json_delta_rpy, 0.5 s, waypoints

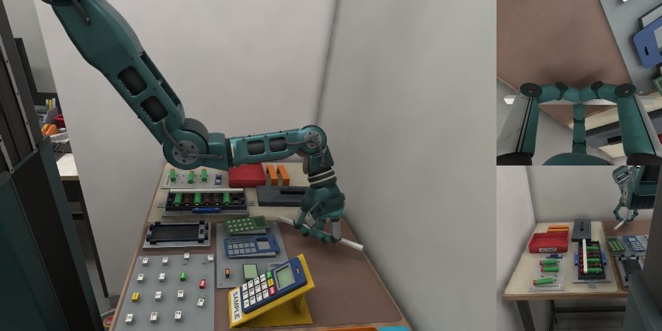R 559 -68 22, 6 8 -100, -39 92 5, 5, tips 0 -7 135, 6 3 135, -16 9 135. Base. Camera 280 -575 496, 17 87 -46, 99 -16 5

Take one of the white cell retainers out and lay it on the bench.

{"arm": {"position": {"x": 25.1, "y": -16.5, "z": -37.0}, "rotation": {"roll": -0.4, "pitch": -0.6, "yaw": -3.2}, "grip": 0.00, "thumb": {"thumb_x": 0.0, "thumb_y": 10.9, "thumb_z": -9.0}, "index": {"index_x": -15.9, "index_y": -8.9, "index_z": -14.0}, "middle": {"middle_x": 17.9, "middle_y": -9.9, "middle_z": -12.9}}}
